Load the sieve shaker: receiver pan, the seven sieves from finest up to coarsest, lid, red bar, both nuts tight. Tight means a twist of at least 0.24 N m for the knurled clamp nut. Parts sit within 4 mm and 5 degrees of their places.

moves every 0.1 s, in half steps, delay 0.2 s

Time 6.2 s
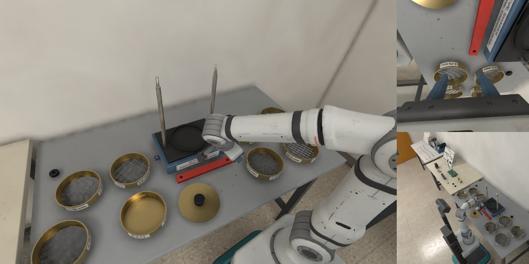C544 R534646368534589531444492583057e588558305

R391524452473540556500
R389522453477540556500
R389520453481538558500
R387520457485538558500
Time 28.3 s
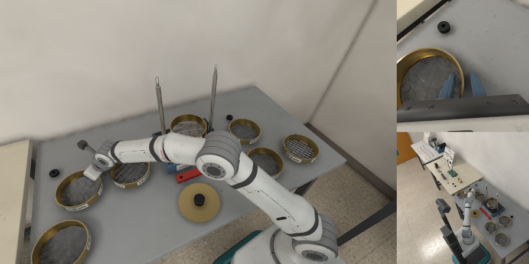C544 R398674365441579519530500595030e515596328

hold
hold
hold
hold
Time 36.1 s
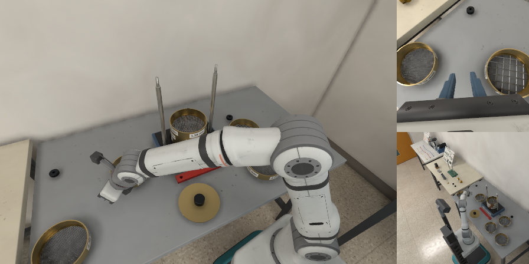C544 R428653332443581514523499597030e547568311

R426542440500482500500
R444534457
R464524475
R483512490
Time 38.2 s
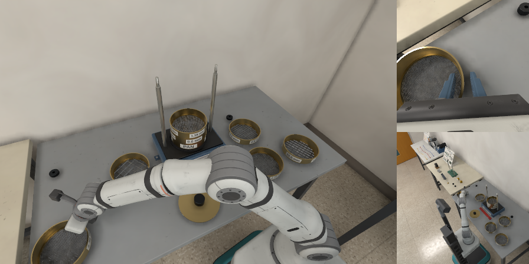C544 R401674317441581504506500600026e519588309

hold
hold
hold
R500498500
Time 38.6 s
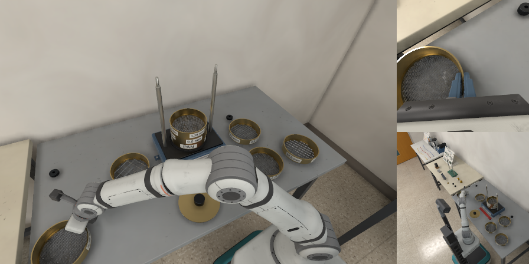C544 R401674317441581504506500600004e519588309

R501484498
R503466499
R505446498
R507440499
R506452501497502501500
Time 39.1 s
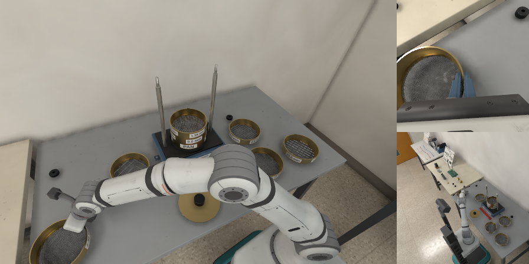C544 R401670317441581504506499600004e520587309

R504466500
R502484501
hold
hold
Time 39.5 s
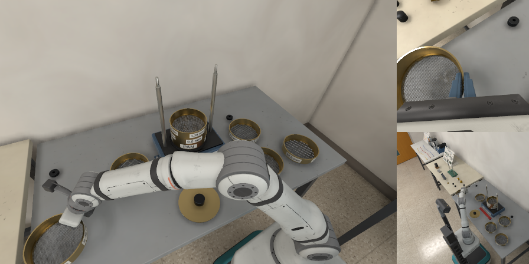C544 R402662317441581504507500600004e524583309

hold
R518486508498502499500
R541474521498508499500
R567462536499516502500
R584462547500524500500
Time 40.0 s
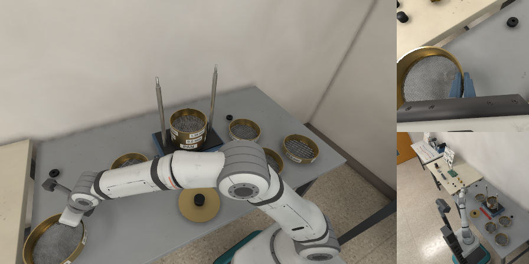C544 R403661317442581505508500600004e525582309

R593460555498528499500
R596460557498532499500
R596462557498534499500
R599462556498534499500
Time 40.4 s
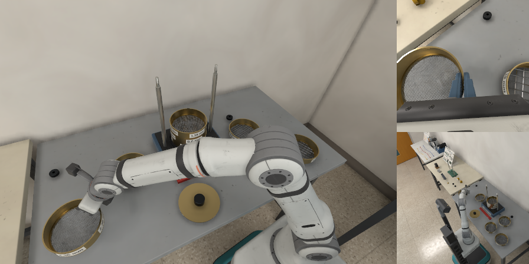C544 R422652328443581514525500597004e543570310

R599462556500534500500
R599462556500536500500
R599462556498536499500
R598462558498538499500
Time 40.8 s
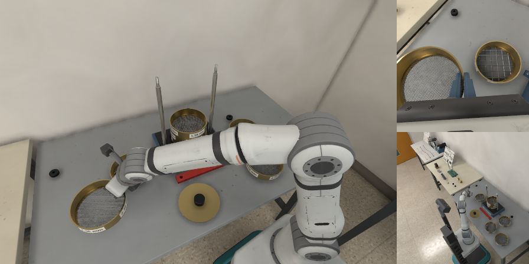C544 R440646338447581526545500589004e556564310

R600462559500538500500
R600464559500538500500
R600466559500536500500
R599466561498536499500
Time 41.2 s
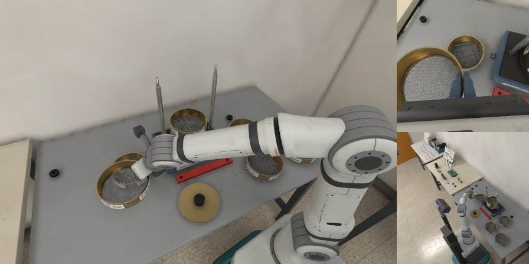C544 R463638352457581540569501572004e575559308

R599468561498538499500
R600468563500538500500
R599470565501538498500
R598472567500538500500
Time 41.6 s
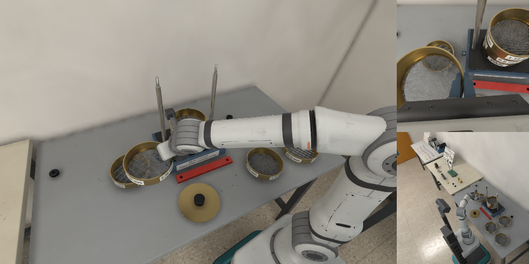C544 R481632362468581548584501555004e584558306

R593476571500540500500
R589480578500540500500
R576486589500538500500
R562492597500536500500
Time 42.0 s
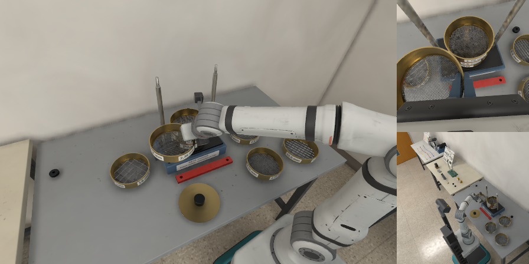C544 R501627376482581555595500531004e592558303

R535500605500530500500
R510510604500522500500
R492520583
R487526555502504501500
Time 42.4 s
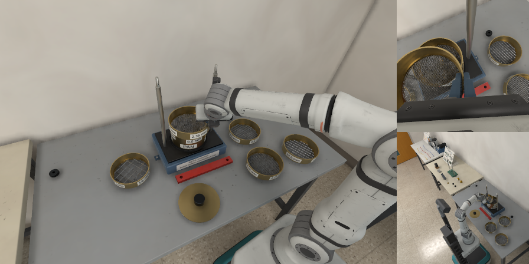C544 R514625395496582557600500506004e587558306

R490528526
R494526510
R497520501
R500514500502500501526
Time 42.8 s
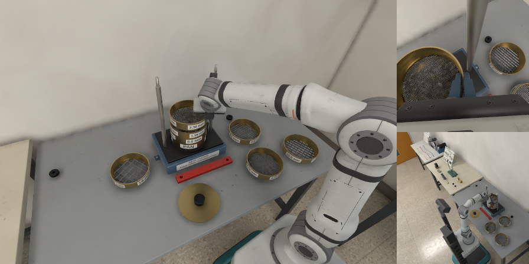C544 R513630408500582558600500500004e579559314

R500508500
hold
hold
hold
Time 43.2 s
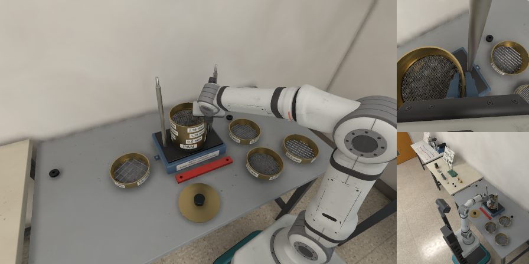C544 R512634408500581559600500500015e578559315

hold
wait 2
R499480493
R503460486500498500500
R523442476498496499500
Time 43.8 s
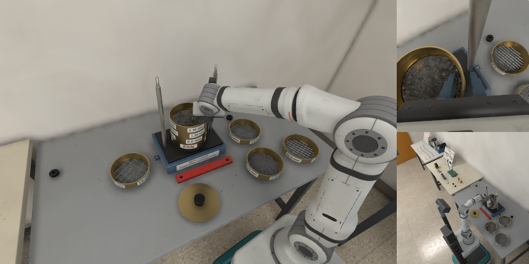C544 R512634408499581558600500501030e578559315

R547442474497492498500
R577468474496484500500
R598502477493478501500
R606530480491474500500
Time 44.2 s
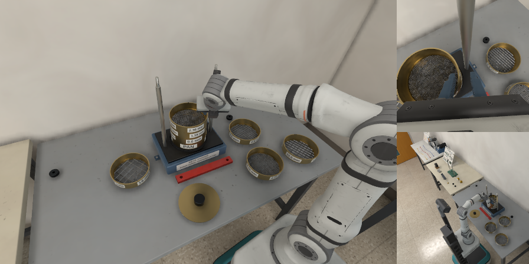C544 R517624404498582558600500504030e585558309

R604544479490472497500
R601550479490472497500
R600552481492474498500
R600554481493474496500
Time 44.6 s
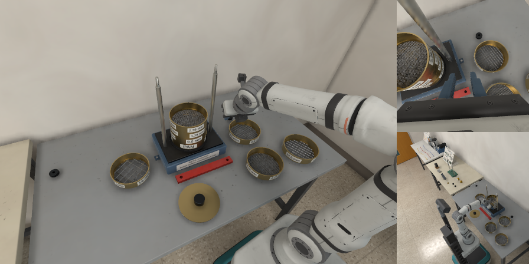C544 R540630399487585551597500524030e597559292

R600556481491474495500
R600558481491474495500
R598560482493474496500
R598560482494474494500
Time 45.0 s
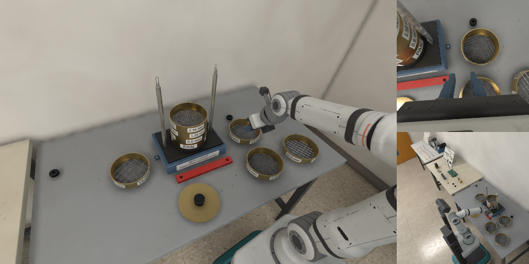C544 R558640395481588544592501540030e596560286

R598560482494476494500
R594560484494482494500
R584558486496486495500
R560548491
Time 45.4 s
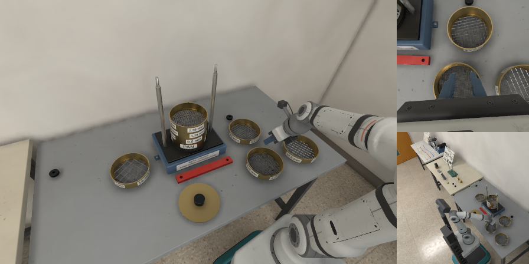C544 R578652391475590536583501556030e589559287

R539534497498496496500
R516520500
R506508501
hold
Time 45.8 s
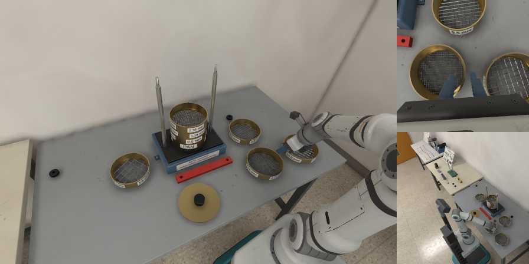C544 R592662389475591533579500561030e588558295

hold
R494516506
R489534512
R487548518
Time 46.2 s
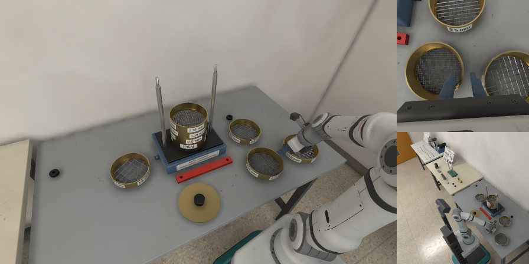C544 R592663390475591532579500561030e588558296

R487550518
R489542515
R491530511
R494514506
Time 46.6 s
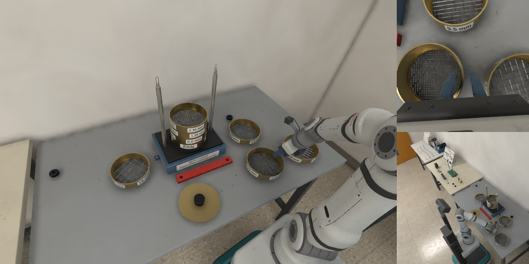C544 R590671393475592532579500561030e590558305

hold
hold
R501500498500500500470
hold
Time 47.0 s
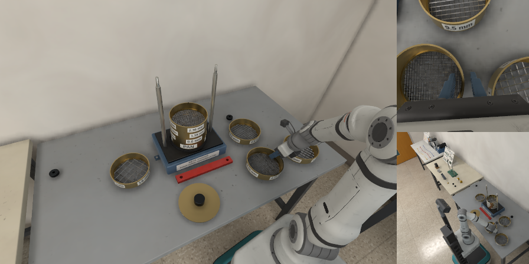C544 R589675394475591532579500561030e591558310

R500500500
hold
hold
hold
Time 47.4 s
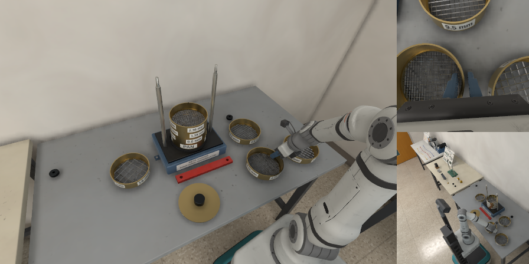C544 R589676394475592532579500561015e591558310

hold
hold
R500496500
R501482498
R502466497
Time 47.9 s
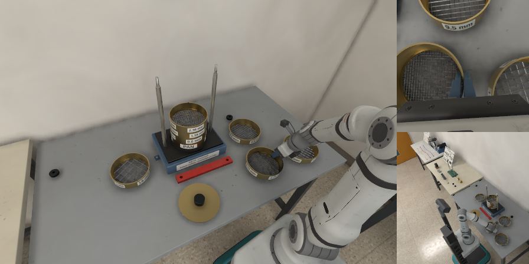C544 R589676394476592532579500561004e591558310

R500450496
R501444494
R501452494
R500468496
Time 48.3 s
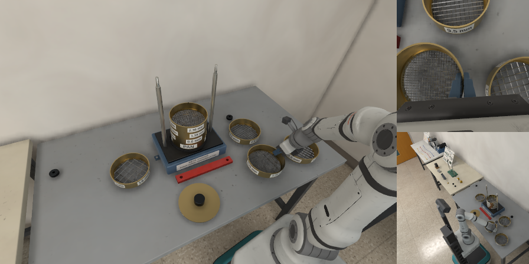C544 R589670394476592532579500561004e590558304

R500484500
hold
R500498500
hold
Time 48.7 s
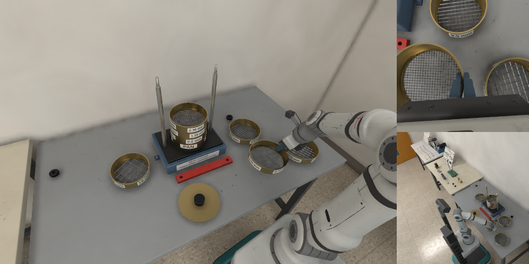C544 R589663393476592532579500561004e589558298

R498496499
R487478499499502502500
R473458499499506502500
R454436497499510502500
R439424498499514502500
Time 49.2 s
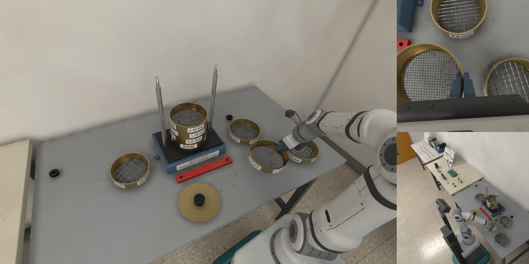C544 R588660393476592532580500560004e589558295

R430416497499518502500
R426416497501520503500
R424416496501520503500
R424416496499520502500
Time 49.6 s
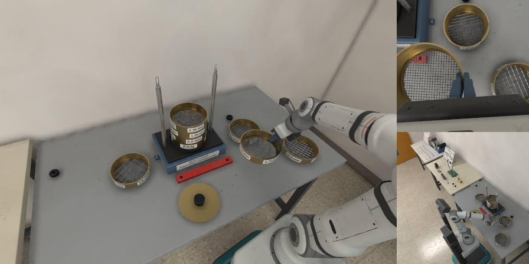C544 R575644392480592535586500551004e592560284

R420420499499522502500
R417426501499524502500
R409436502499524502500
R405446506498524503500
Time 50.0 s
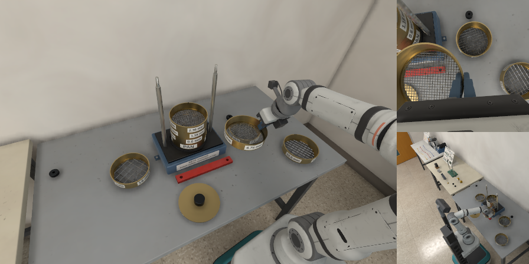C544 R561629392485592537592499538004e597560283

R397462511500524504500
R393474515501524503500
R391488521499524502500
R394498532499524502500
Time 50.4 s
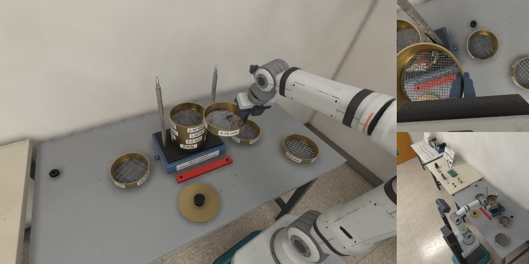C544 R542618393491592539598500521004e598559293

R404510547501520503500
R418516555501514503500
R445526549501508503500
R469532535
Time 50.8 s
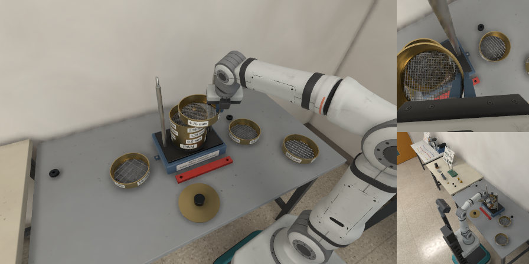C544 R520617399498592540600500504004e585558309

R487530518501500503500
R499526506
R502520501
R501514498500500500526
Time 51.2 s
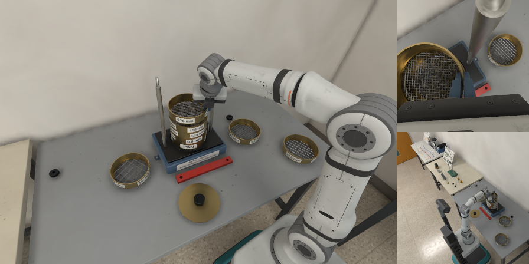C544 R512623407500592540600500501004e577560318

hold
R500502500
hold
hold
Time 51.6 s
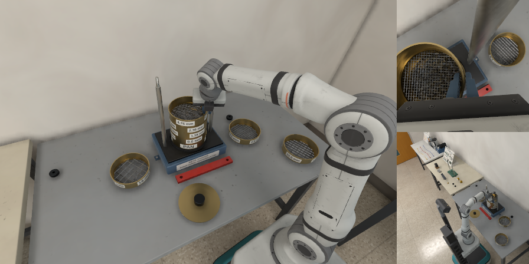C544 R512627407500592540600500501016e576560318

hold
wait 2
R501480494
R505458491
R524440495502498501500
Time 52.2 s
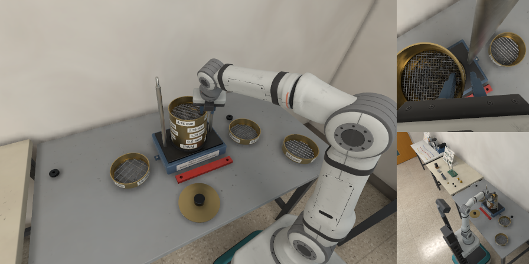C544 R512627407499592540600500501030e576560318

R546440503502496501500
R577466514504494500500
R595500524505492498500
R600532531505490498500
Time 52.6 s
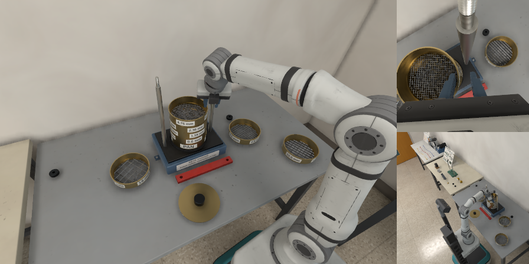C544 R519615407498591541600501503030e583559313

R594552533506490501500
R590564532506490501500
R586566530507490499500
R584570529507490499500
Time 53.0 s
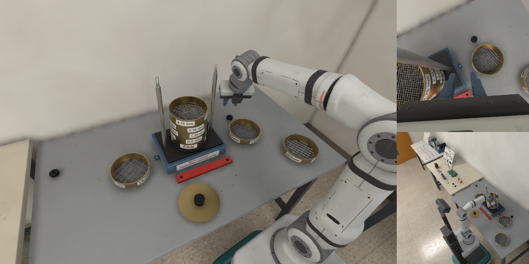C544 R536621412495590544600501509030e587558309

R583572528507490499500
R582572530505490498500
R580574529504492500500
R580576529504492500500
